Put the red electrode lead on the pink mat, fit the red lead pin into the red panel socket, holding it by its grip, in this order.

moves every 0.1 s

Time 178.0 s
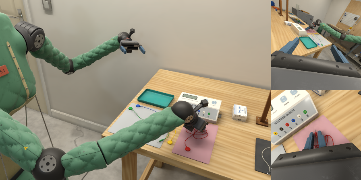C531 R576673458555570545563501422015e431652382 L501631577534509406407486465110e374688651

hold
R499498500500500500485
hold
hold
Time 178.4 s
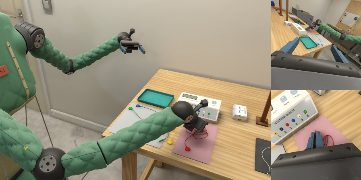C531 R576673458555570545563501422005e431652382 L501631577534508406407486465110e374688651

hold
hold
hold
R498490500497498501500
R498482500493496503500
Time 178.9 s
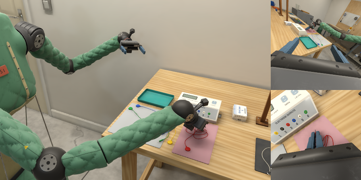C531 R576671458554572544564499423004e431651382 L501631577534509406407486465110e374688651

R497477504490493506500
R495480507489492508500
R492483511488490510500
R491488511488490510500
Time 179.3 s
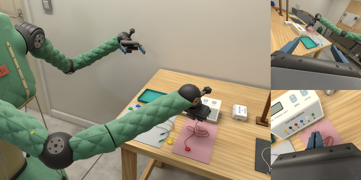C531 R574664462539584538574496433004e438638386 L501631577534508406407486465110e374688651

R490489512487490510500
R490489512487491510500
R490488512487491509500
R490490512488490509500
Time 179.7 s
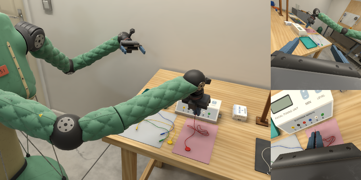C531 R571661466525593527582495442004e445627395 L501631577534508406407486465110e374688651

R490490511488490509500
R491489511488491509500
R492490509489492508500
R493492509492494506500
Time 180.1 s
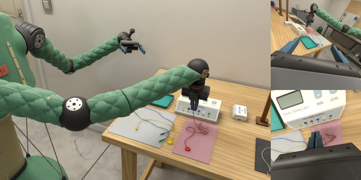C531 R568658472508599512590498456004e449617407 L501631577534508406407486465110e374688651

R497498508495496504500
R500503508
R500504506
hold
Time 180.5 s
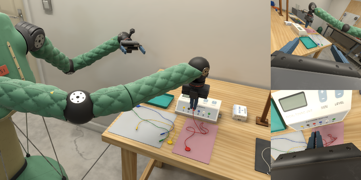C531 R568659475505599510591499458004e451615413 L501631577534509406407486465110e374688651

hold
hold
R499499500
R500501501
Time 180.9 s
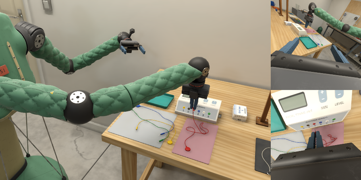C531 R568659475505599510591499458004e451615414 L501631577534509406407486465110e374688651

R500502502
R500503503
R500503503
R499503502
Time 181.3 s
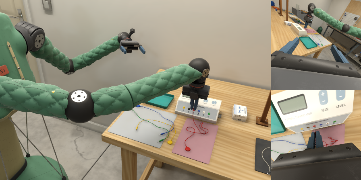C531 R569661476505599510591499458004e451615416 L501631577534508406407486465110e374688651

R499502502
R500502502
R500501503
R500501503
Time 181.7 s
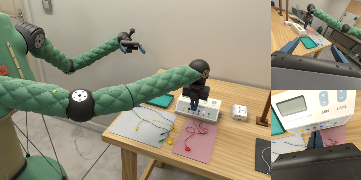C531 R570663477505599510591499458004e452616417 L501631577534509406407486465110e374688651

R500501503
R499501503
R499501503
R500501503
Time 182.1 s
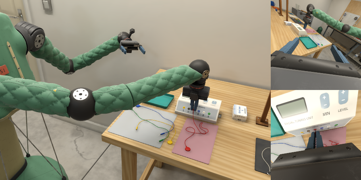C531 R570664479505599509591499458004e452616419 L501631577534509406407486465110e374688651

R501502503
R501502504
R501502504
R501503504500500499500
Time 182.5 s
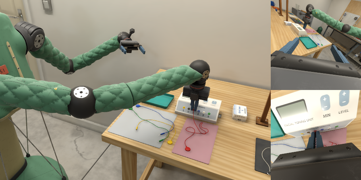C531 R570665479505599509591500458004e452616422 L501631577534508406407486465110e374688651

R498499499500500500500
R498497498
hold
hold
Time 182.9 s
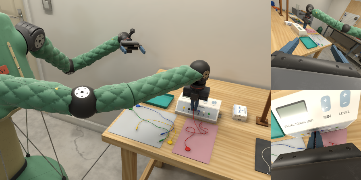C531 R571665480504600509591500458004e452616422 L501631577534508406407486465110e374688651

L498498499
hold
R497498499
hold
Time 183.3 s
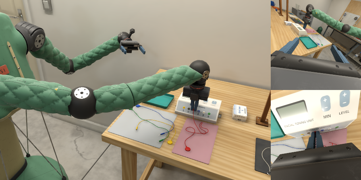C531 R571665480505599509591499458004e452616421 L501631577534508406407486465110e374688651

hold
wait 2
R498498499500500500520
R498497499
hold
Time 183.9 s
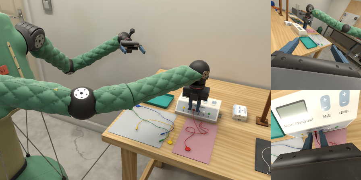C531 R571665479505599509591499458024e452616421 L501631577534509406407486465110e374688651

L499498499
R498491498
R497479496501500499500
R493470492504502497500
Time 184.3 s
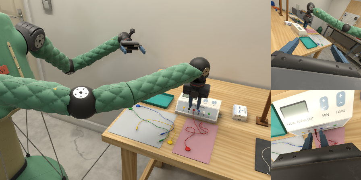C531 R570660479506599510591499457024e452614420 L501631577534508406407486465110e374688651

R489470489509506494500
R487472487513509493500
R486473487516509492500
R487475488515508492500
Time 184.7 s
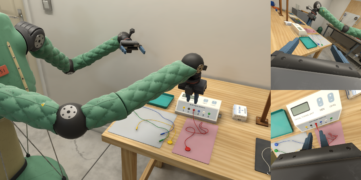C531 R565648474519595526585498447024e447618399 L501631577534509406407486465110e374688651

R488478490513508493500
R490482493511507494500
R492486494508505496500
R495491496505502498500 L498498500
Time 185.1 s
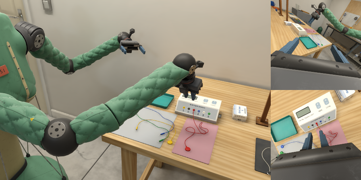C531 R562642471529589537580499440024e442624386 L501631577534508406407486465110e374688651

R497495497
hold
hold
L499498499
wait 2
R499499500
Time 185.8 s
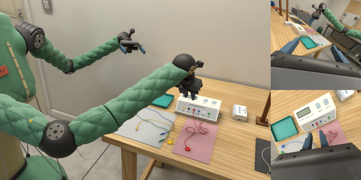C531 R562642471529588538580500440024e441625385 L501631577534508406407486465110e374688651

hold
R499498500
hold
R499498500
R497499499500501499500
